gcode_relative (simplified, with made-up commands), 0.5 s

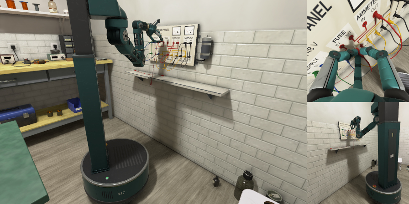R 469 281 1131, 77 8 -63, -47 -60 -65, 8, tips 0 -9 150, 12 7 151, -11 6 151. Base. Camera -40 -1054 1133, 30 88 -37, 95 -32 1

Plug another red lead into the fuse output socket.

G91 G1 X27.8 Y3.0 Z-9.6 A3.9 B1.2 C0.4 S0.0
M100 (thumb) 0.0 3.6 -1.6
M100 (index) -6.4 -2.7 -3.1
M100 (middle) 4.9 -3.0 -3.3
